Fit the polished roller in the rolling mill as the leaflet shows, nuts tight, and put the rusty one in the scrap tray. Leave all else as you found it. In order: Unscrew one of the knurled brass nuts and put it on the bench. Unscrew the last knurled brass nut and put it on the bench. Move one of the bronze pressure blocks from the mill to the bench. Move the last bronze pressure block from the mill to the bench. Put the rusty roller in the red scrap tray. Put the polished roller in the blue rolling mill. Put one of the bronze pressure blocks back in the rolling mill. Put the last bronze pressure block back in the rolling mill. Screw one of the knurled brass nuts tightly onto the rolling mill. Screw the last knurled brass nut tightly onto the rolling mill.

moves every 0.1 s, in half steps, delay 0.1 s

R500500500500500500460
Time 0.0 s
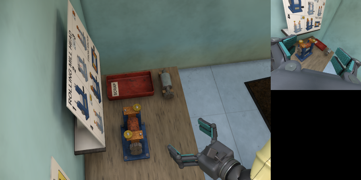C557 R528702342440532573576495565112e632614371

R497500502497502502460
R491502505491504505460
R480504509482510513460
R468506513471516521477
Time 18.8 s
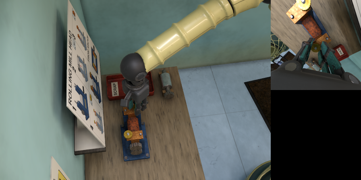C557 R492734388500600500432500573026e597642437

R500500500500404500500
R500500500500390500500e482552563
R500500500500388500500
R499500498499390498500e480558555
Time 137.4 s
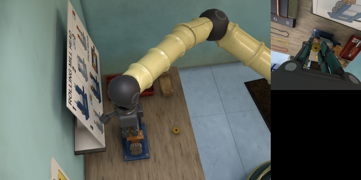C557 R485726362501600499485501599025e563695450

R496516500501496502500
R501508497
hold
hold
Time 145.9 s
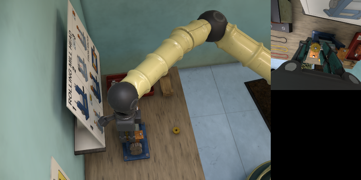C557 R484734362501600500490500599037e562697451

R500500500500466500500
R502500499500520500500
R502500499500568500500e504494503
R500500500500592500500
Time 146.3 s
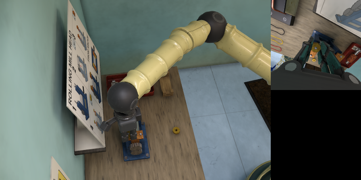C557 R484734362501600499481501598025e562698451

R500500500500600500500e503492501
R500500500500602500500
R500500500500602500500e503490498
R500500500502602499500
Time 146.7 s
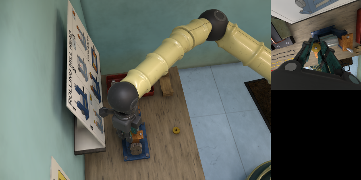C557 R484734362500600499554501584025e563696451

R500500500502604499500e503490498
R500500500502604499500
R500500500502604499500
R500500500502604499500e503488498
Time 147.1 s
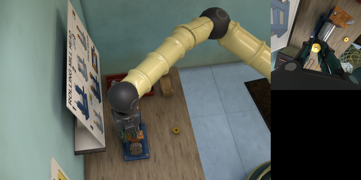C557 R484734362500600499598500521025e564694451

R500500500502604499500
R500500500501604497500
R500500500501604497500e504486495
R500500500502604499500
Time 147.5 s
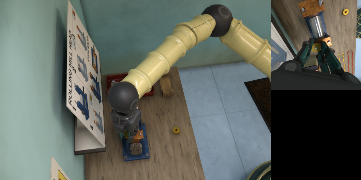C557 R484734362500600499584499445025e565690450

R500500500500604500500e505486497
R500500500500604500500
R500500500502604499500e506484494
R500500500502604499500
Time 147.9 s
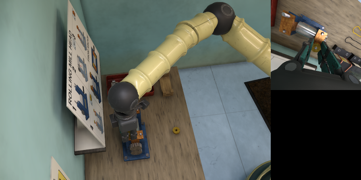C557 R484734361500600499519499402025e566687449

R500498500499604498500e507482496
R500498500500604500500
R500498500502604499500e506482494
R500500500502604499500
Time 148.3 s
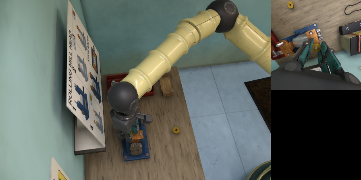C557 R484734361500600499444499417025e568683448

R500500500500604500500e509478492
R500500500502604499500
R500500500502604499500e509476491
R500498500502604499500
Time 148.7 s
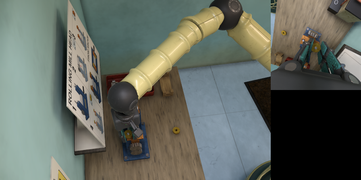C557 R484734361500600499402500482025e570678447

R500498500500592500500
R500498500500552500500
hold
hold
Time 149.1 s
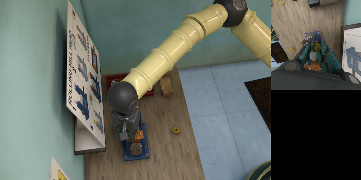C557 R484734361500600499406501534025e572673445

R500498500500496500514
R500498500500486500512
R500498500500452500500
R502500499500416500500
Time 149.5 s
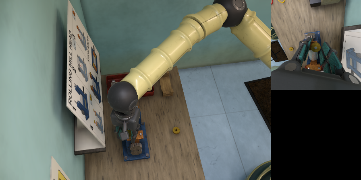C557 R484734362500600499403501525037e572673445

R502500499500400500500e490526510
R502500499500396500500
R500500500500396500500e489526509
R501498497500398500500
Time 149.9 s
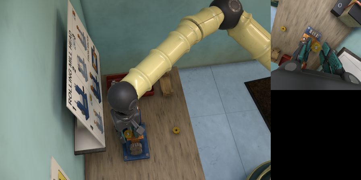C557 R484734362501600499412500452037e570678447

R502498499498398501500e491524509
R502500499499398503500
R502500499501398502500e491522505
R501498497500398500500
